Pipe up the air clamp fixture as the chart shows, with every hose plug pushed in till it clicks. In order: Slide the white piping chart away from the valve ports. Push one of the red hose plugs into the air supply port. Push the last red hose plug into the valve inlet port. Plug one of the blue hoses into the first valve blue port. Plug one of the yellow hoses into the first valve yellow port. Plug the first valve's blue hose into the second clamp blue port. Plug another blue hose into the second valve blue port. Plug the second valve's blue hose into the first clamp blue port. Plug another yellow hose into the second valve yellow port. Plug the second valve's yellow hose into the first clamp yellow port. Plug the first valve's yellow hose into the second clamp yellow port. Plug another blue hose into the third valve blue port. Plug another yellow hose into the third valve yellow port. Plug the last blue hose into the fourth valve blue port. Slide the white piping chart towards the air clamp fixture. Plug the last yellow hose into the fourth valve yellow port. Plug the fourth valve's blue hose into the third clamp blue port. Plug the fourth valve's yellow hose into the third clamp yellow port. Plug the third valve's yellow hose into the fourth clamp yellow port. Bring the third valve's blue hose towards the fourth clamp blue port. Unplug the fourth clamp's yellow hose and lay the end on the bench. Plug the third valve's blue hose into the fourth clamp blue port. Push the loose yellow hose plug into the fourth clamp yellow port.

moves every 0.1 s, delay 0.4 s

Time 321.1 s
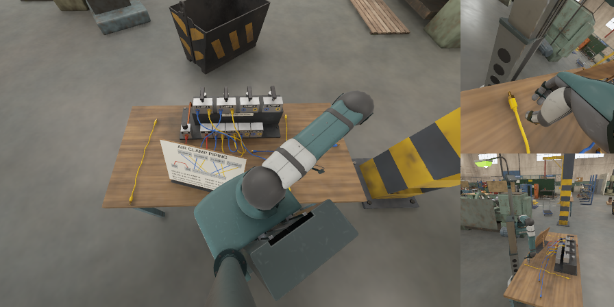C564 R580734321504600491416499447026t515526624i521568625m504568625e587596333 E470563

R493506488t500504500i500496500m500495500
R497512496t500504500i500495500m500495500
R500510500t500504500i500495500m500495500
R500504500t500504500i500495500m500495500
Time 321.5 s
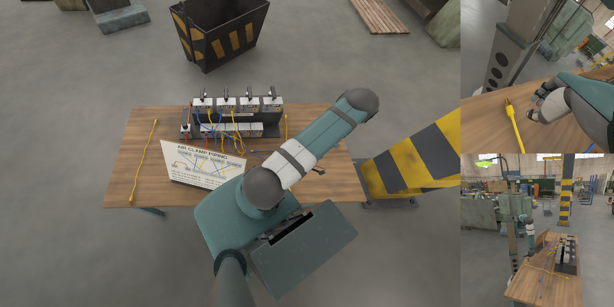C564 R578730317504600491414499449017t515531624i521564625m504563625e588592330 E470563

Rt500504500i500495500m500495500
R500500499500500500500t500504500i500495500m500495500
R500502500t500504500i500495500
R500511500t500504500i500496500
